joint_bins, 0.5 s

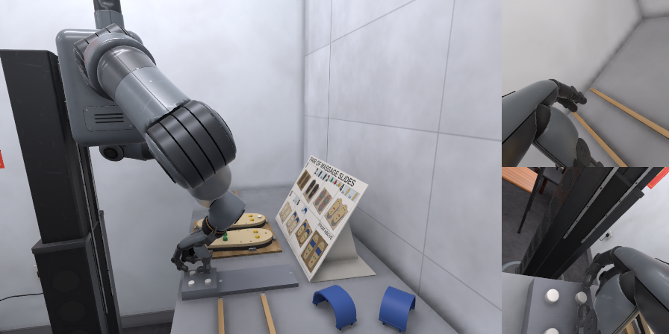R joints 30 61 -89 125 76 -51 -82, 194 -122 35, -1 2 -100, -79 62 3, 12, tips 17 27 107, 26 66 109, 6 44 75, -13 40 67. L joints -28 30 -10 128 -13 -86 79, 359 401 159, -1 0 -100, -47 -88 0, 96, tips 16 13 122, 29 -106 123, 6 -107 125, -13 -40 67. Torso joints 817. Base. Camera 174 -812 479, 26 94 -23, 96 -27 -3

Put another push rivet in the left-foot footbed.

126 123 127 121 127 130 126 32 128 128 128 128 128 128 128 128 128 128 128 128 128 128 128 128 128 128 128 255 128 128 128 128 128 128 128 128 128 128 128 128 128 128 128 128
